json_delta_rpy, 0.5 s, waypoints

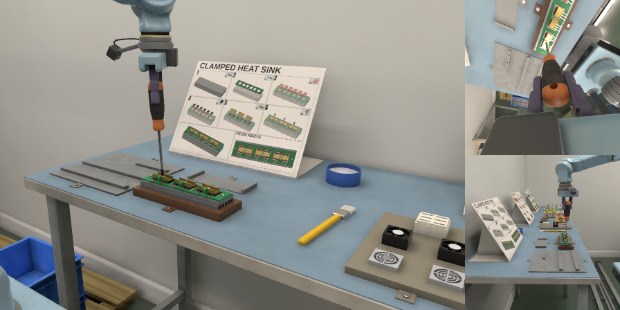R 465 -51 216, 0 -1 -100, -83 -56 0, 31. Base. Camera -156 -639 335, 81 52 -28, 54 -84 2

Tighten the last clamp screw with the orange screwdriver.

{"arm": {"position": {"x": 3.8, "y": -5.0, "z": -5.9}, "rotation": {"roll": 0.4, "pitch": -0.3, "yaw": -11.3}, "grip": 0.30}, "base": {"forward": 0.0, "left": -0.1, "turn_left": 0.0}}
